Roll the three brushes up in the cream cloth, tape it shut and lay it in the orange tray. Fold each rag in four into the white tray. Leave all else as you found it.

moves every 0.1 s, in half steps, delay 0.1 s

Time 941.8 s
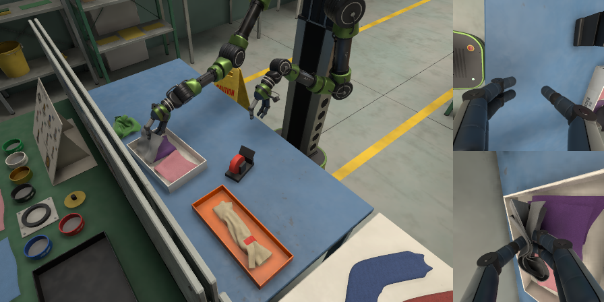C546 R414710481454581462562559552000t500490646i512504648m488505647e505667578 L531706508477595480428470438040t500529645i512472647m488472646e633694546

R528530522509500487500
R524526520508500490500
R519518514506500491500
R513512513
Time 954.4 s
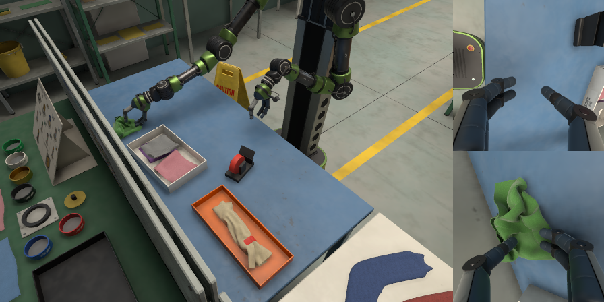C546 R377723524442579478574562528035t500473646i512526647m488526647e489662589 L531706509477595480428470438040t500529645i512472647m488472646e633694546

R504500502
R504502502
hold
R501502502
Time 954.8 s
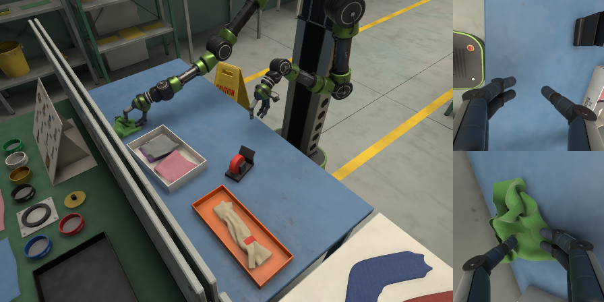C546 R377724524442579479574562528035t500473646i512526647m488526647e489662589 L531706509477595480428470438040t500529645i512472647m488472646e633694546

hold
R504502502
R504502502m500501500
R504502502
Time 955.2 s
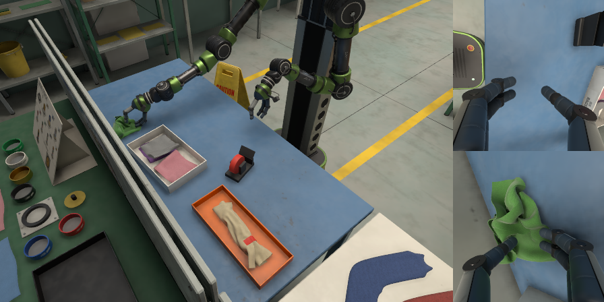C546 R377725524442579478574562528035t500473646i512526647m488525646e489661588 L531706509477595480428470438040t500529645i512472647m488472646e633694546

R504502502
R504504502m500503501
R503496501
Ri500503501m500504501
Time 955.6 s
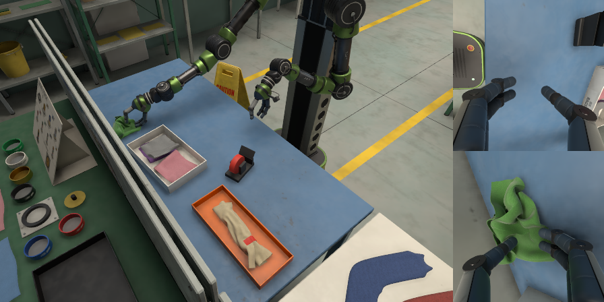C546 R377725524442579478574562528034t500473646i512524646m488524646e488661588 L531706509477595480428469438040t500529645i512472647m488472646e633694546

R504496502
R504498502m500504501
Rm500504501
hold
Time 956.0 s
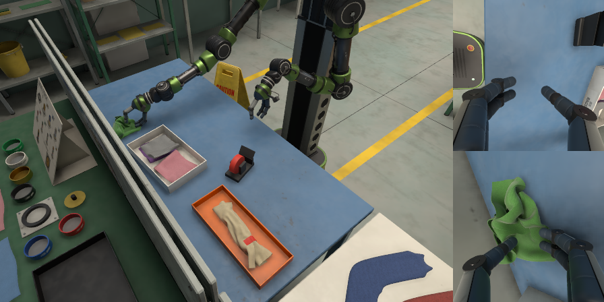C546 R377725524442579479574562528035t500473646i512525647m488525646e488661588 L531706508477595480428470438040t500529645i512472647m488472646e633694546

R506500506i500503500
R515500512m500505501
R523500518
R534500524
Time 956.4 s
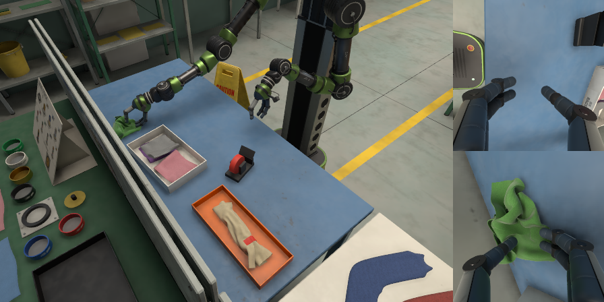C546 R378725525442579478574562528035t500473646i512526646m488525646e489662589 L531706508477595480428470438040t500529645i512472647m488472646e633694546

R539500528
R544500532i500502501
R546500532m500505501
R550500535
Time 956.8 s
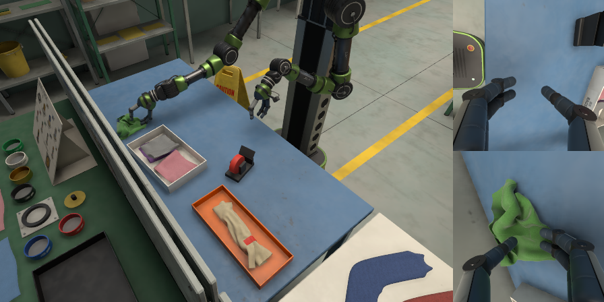C546 R383724528442579478574562528036t500473646i512526646m488525646e497672594 L531706509477595480428470438040t500529645i512472647m488472646e633694546

R553500535
R554500537
R556502536
R558502536
